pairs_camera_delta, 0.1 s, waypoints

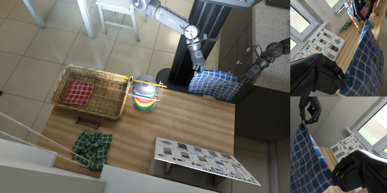R 280 -140 1030, 4 61 79, 35 73 -58, 0, tips 14 36 102, 20 48 104, 6 48 104, -8 36 47, -19 35 43. L 503 -86 1026, -12 48 87, 73 -55 40, 0, tips 13 -37 102, 20 -47 104, 5 -47 104, -9 -36 47, -18 -35 43. Base. Camera 1069, 4 -42 -91

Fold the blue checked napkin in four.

R: position x=+0 y=+0 z=-1 rotation rx=+0.3 ry=-0.2 rz=+0.4 thumb thumb_x=+0 thumb_y=+3 thumb_z=-1 index index_x=+0 index_y=-1 index_z=-1 middle middle_x=+0 middle_y=-1 middle_z=-1 ring ring_x=+0 ring_y=+0 ring_z=+0 little little_x=+1 little_y=+0 little_z=+0 | L: position x=+0 y=+0 z=-1 rotation rx=+0.0 ry=+0.0 rz=-0.5 thumb thumb_x=+0 thumb_y=-3 thumb_z=-1 index index_x=-1 index_y=+1 index_z=-1 middle middle_x=+0 middle_y=+2 middle_z=-1 ring ring_x=+0 ring_y=+0 ring_z=+0 little little_x=+1 little_y=+1 little_z=+1 | base forward=+0 left=+0 turn_left=+0.0
